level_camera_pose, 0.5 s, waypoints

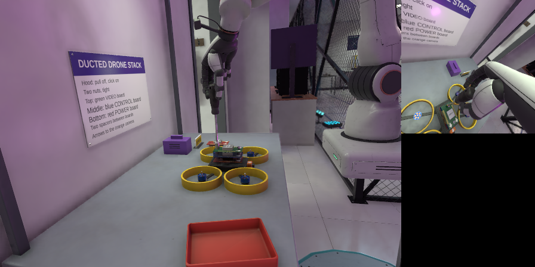R 43 71 838, -2 100 -2, -33 1 94, 46, tips 21 33 177, 33 100 178, 8 100 178, -14 57 94, -31 55 85. Base. Camera 1215, -2 25 97, 100 8 0
R511518460498600498467501594046t500500500i500500500m500500500r500500500l500500500 B500500500

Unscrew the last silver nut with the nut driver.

R511519459500600499563501578042t500504500i500497500m501498500
